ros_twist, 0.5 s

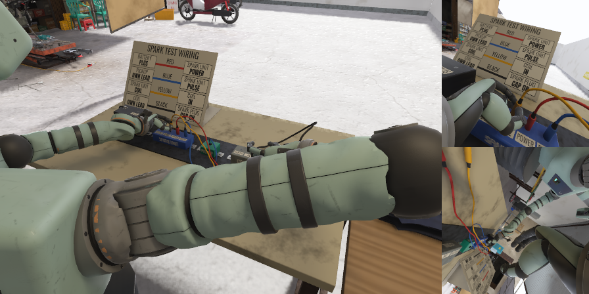R 409 -425 181, 92 31 -26, -32 95 0, 36, tips 12 15 104, 18 64 105, 3 64 105. L 700 -134 61, 25 -84 -48, -96 -28 0, 2, tips 15 -28 90, 16 -47 91, 5 -38 52. Base. Camera -166 -334 572, 82 2 -57, 3 -100 1

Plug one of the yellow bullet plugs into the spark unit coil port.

right_twist: {linear: {x: 0.000, y: 0.000, z: 0.000}, angular: {x: 0.00, y: 0.00, z: 0.00}}
right_gripper: {position: 0.036}
right_thumb: {thumb_x: 0.000, thumb_y: 0.000, thumb_z: 0.000}
right_index: {index_x: 0.000, index_y: 0.000, index_z: 0.000}
right_middle: {middle_x: 0.000, middle_y: 0.000, middle_z: 0.000}
left_twist: {linear: {x: -0.003, y: 0.005, z: -0.006}, angular: {x: 0.00, y: 0.00, z: 0.00}}
left_gripper: {position: 0.000}
left_thumb: {thumb_x: 0.000, thumb_y: -0.009, thumb_z: -0.006}
left_index: {index_x: 0.001, index_y: 0.007, index_z: -0.005}
left_middle: {middle_x: 0.000, middle_y: 0.001, middle_z: 0.003}
cmd_vel: {linear: {x: 0.000, y: 0.000}, angular: {z: 0.000}}
